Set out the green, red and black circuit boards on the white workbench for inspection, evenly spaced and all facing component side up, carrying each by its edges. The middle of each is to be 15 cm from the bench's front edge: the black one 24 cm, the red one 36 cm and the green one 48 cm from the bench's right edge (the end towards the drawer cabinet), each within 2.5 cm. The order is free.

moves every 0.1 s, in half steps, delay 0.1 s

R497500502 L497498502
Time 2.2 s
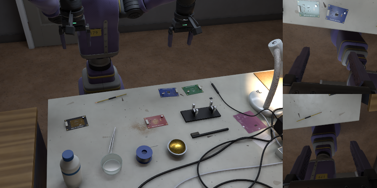C541 R449611439500600500403500475068e406575474 L539624470500600500403499475068e544587525

R497504502e505514489 L497502502e500510490
R498514501e499538478 L498514501e507536485
R498528501e498560470 L498528501e512558482
R498542501e497572468 L497540500e512570479
R496550501e497578468 L496548501e512574482
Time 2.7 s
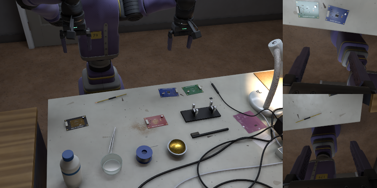C541 R449616439500600500403500475068e405582471 L539628470499600500403499475068e546595524

R497550502e499576471 L497550502e510572483
R497548502e503568476 L497546502e507566483
R498542504e505562479 L497542502e506560484
R498538504502500499500e506560481 L498540504e503556483
R497542502e506562481 L497540502e503556483
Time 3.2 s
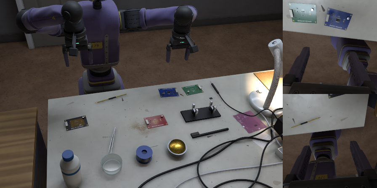C541 R449629438500600500403500475068e403601464 L539642469500600500403499475068e549614521

R497544502e506564481 L497542502e503558483
R497542502e506558484 L498540501e502552486
R498544504e504554485 L498542501e502548489
R498540504e504548488 L498540504e503544490
R498534504e503542490 L496534505e501540492
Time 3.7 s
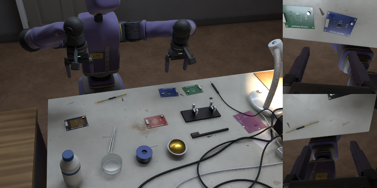C541 R449641438500600501403500475068e403617460 L539654469499600500403500475068e551629519

R496526505e505536494 L496524505e500536490
R496512505498500501500e507520495 L497512502
hold
L498498504
hold
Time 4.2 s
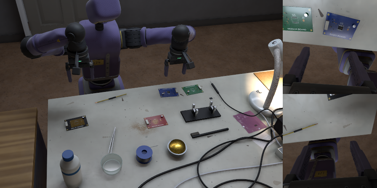C541 R449645439499600500403499475068e403623459 L539658470500600500403499475068e551636519

hold
hold
R497502500499506498500
R498506497499512498500e504496499
R499512491500520500500
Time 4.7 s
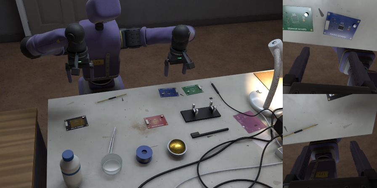C541 R449646439500600500403500477068e403624459 L539658470499600500403499475068e551636519

R500516486500528500500e502494503
R500518486500534500500e503488505
R500516486500536500500e505492504
R498516484499536498500e508494501
R500518483499536498500e509500499
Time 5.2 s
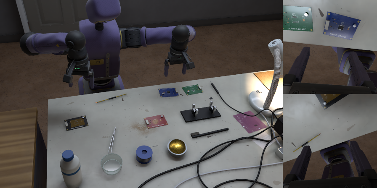C541 R449650435499600500400499504068e402621460 L539659470499600500403499475068e551636519

R500518483500536500500e511504495
R500518486500536500500
R500518486499536498500
R498518484499536498500
R498518484500536500500
